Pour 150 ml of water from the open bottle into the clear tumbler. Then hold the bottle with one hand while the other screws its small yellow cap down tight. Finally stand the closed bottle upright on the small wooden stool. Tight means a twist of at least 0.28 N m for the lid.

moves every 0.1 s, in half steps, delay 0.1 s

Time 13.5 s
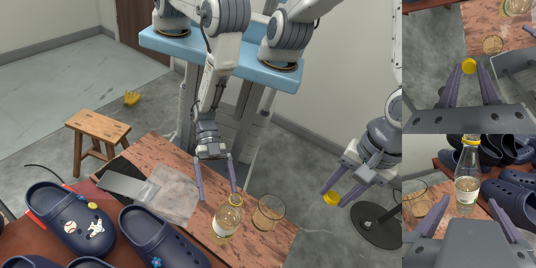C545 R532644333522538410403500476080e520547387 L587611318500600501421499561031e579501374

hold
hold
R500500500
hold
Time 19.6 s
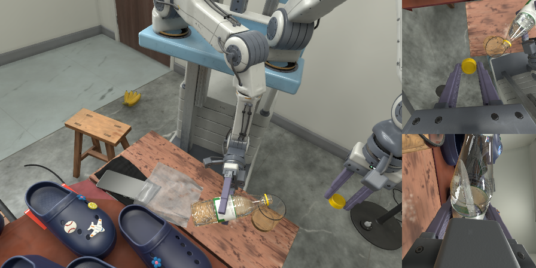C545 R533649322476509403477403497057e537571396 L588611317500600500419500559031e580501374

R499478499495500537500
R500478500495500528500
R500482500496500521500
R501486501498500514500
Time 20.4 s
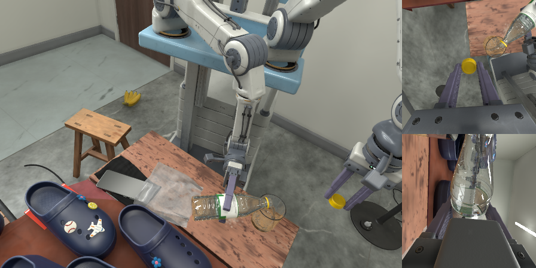C545 R533644321475501403498400500057e538573397 L588611317500600500419500559031e580501374

R500494500500500503500
R500494500499500504500
hold
R500496500
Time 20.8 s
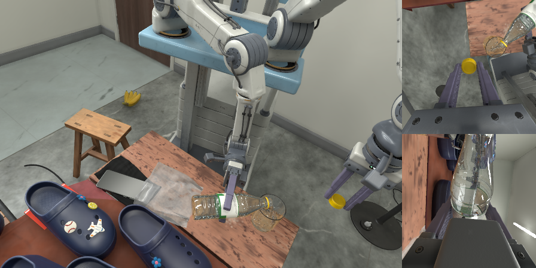C545 R533644321475500403500400500057e538572397 L588611317500600500419500559031e580501374

R501496501500500503500
R501494501500500503500
hold
R500494500499500504500
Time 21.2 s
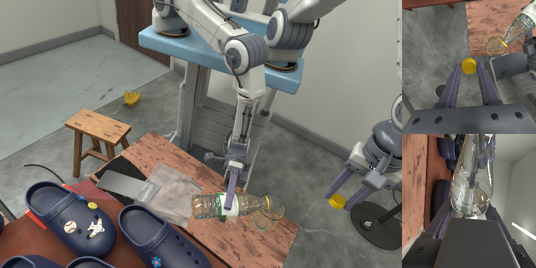C545 R533643321475500403501400500057e538572397 L588611317500600500419500559031e580501374

hold
R500496500499500504500
R500496500
R500496500500500503500
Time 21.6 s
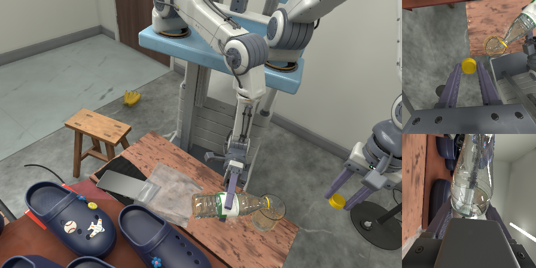C545 R533643321475499403503400501057e538572397 L588611317500600500419500559031e580501374

R500494500500500503500
R501494501500500503500
R501494501500500503500
R501496501499500504500
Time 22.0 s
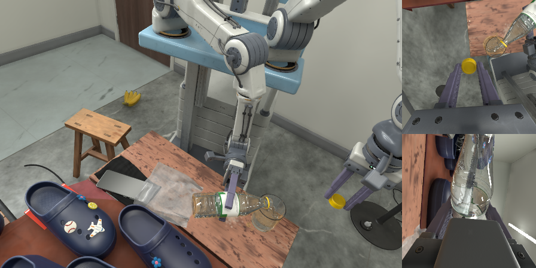C545 R533642321476498403505400501057e538572397 L588611317500600500419500559031e580501374

R500496500
R500496500499500504500
R500494500
R500494500500500503500
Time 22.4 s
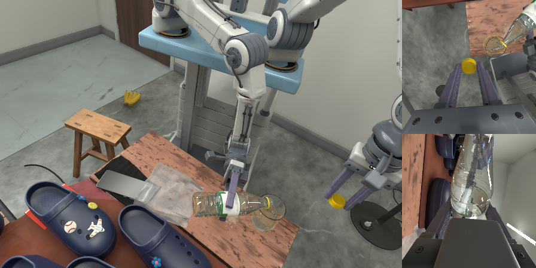C545 R533641321476497403507400501057e538572397 L588611317500600500419500559031e580501374

hold
R500504500501500496500
R499516501502500486500
R497530500504500473500
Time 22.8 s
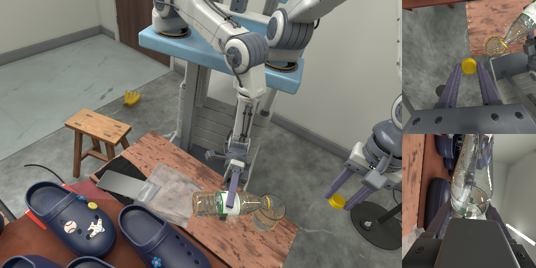C545 R533642321476498403505400501057e538572397 L588611317500600500419500559031e580501374

R497540500505500460500
R500540500507500452500
R501532501507500446500
R501516501507500446500
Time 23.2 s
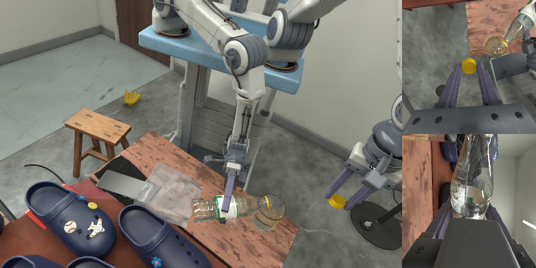C545 R533648321476507403482402498057e538572397 L588611317500600500419500559031e580501374

R500502500509500447500
R497490500507500449500
R496482499507500452500
R494482500506500459500
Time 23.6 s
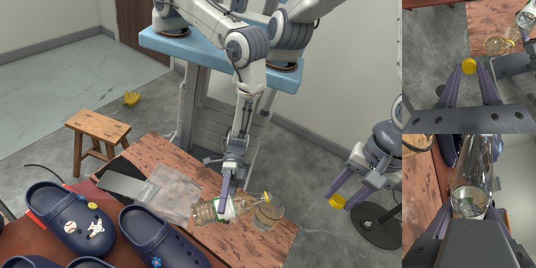C545 R533647322480517404455411494057e536565395 L588611317500600500419500559031e580501374

R496484499505500466500
R497490500
hold
hold
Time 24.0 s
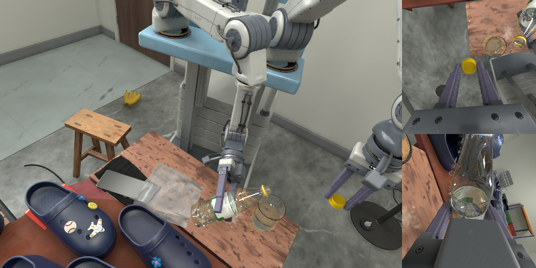C545 R532646321482522404443419492057e535560394 L588611317500600500419500559031e580501374

hold
hold
hold
hold
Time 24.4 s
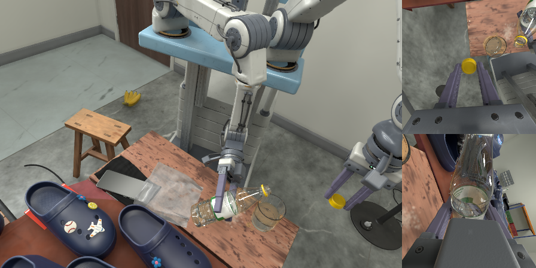C545 R532646321482522404442419492057e535560394 L588611317500600500419500559031e580501374

hold
hold
hold
hold
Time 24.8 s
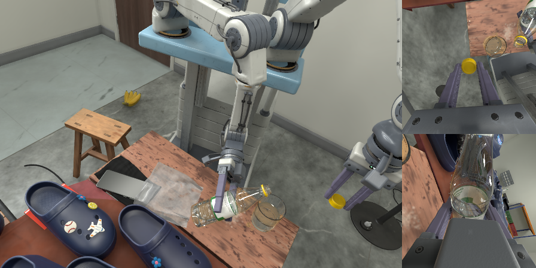C545 R532646321482522404442419492057e535560394 L588611317500600500419500559031e580501374

hold
hold
hold
hold
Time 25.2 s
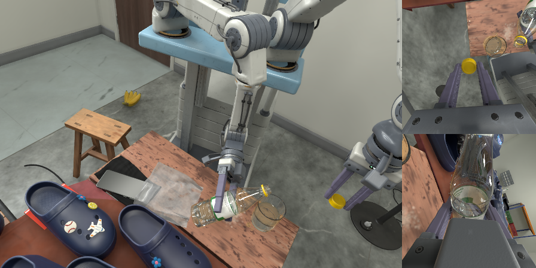C545 R532646321482522404442419492057e535560394 L588611317500600500419500559031e580501374

hold
hold
hold
hold
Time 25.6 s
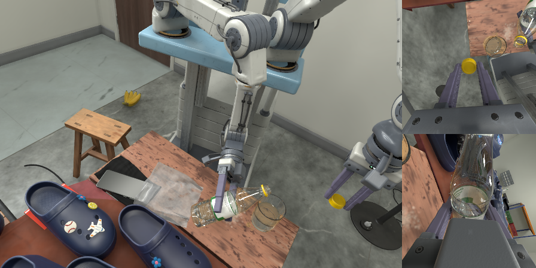C545 R532646321482522404442419492057e535560394 L588611317500600500419500559031e580501374

hold
hold
hold
R497494500501500493500 L479494505500504500500
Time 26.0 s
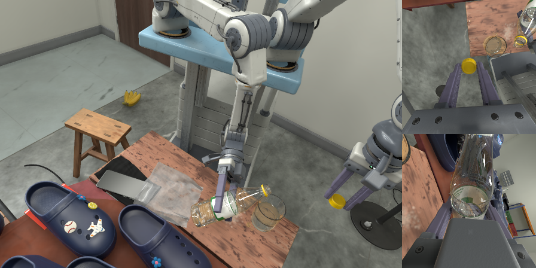C545 R532646321482522404442419492057e535560394 L588611317500600500419500559031e580501374

R497490500502500483500 L454486508500506500500
R494484500505500472500 L421476516500510500500
R490480502506498464500 L399470519500512500500
R482476502509492459500 L380464524501514501500
